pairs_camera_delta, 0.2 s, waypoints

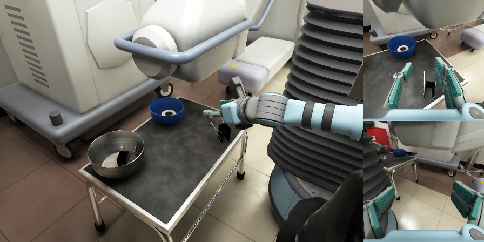R 525 -174 966, -95 16 26, 11 -61 78, 120. L 105 -31 729, -38 -4 93, 89 -30 35, 52. Camera 809, -1 -81 -59

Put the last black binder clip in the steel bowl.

R: position x=+0 y=+0 z=+0 | L: position x=+11 y=+8 z=-3 rotation rx=-0.6 ry=+1.2 rz=+0.8
